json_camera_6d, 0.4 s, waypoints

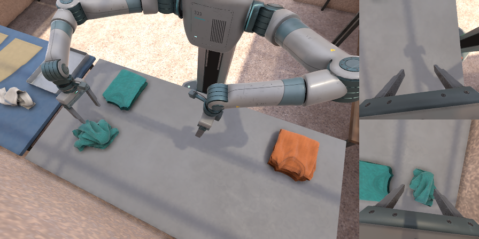R -435 -34 906, 11 57 81, -42 77 -49, 100. L 103 20 829, -7 35 93, 40 -85 35, 101. Base. Camera 979, -6 -40 -91
{"right": {"position": [-0.435, -0.034, 0.906], "rotation": [0.903, 0.283, -0.324, -0.416, 0.768, -0.487], "gripper": 0.100}, "left": {"position": [0.103, 0.020, 0.829], "rotation": [-0.915, -0.396, 0.077, 0.396, -0.848, 0.353], "gripper": 0.101}, "base": [0.000, 0.000, 0.000]}

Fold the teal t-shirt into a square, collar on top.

{"right": {"position": [-0.529, -0.014, 0.924], "rotation": [0.899, 0.280, -0.337, -0.426, 0.738, -0.524], "gripper": 0.100}, "left": {"position": [0.097, 0.011, 0.828], "rotation": [-0.914, -0.403, 0.056, 0.396, -0.849, 0.350], "gripper": 0.101}, "base": [0.000, 0.000, 0.000]}
